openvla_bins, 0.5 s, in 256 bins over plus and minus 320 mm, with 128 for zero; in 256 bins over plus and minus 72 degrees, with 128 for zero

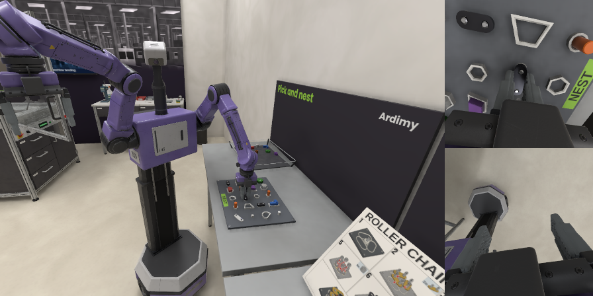R -437 -57 496, -1 92 39, -71 26 -65, 94. L 113 238 1005, -1 92 38, -99 5 -15, 17. Base. Camera 1515, 1 -92 -39

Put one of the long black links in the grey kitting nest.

128 128 128 128 128 128 255 128 128 128 129 128 128 77 128 128 128
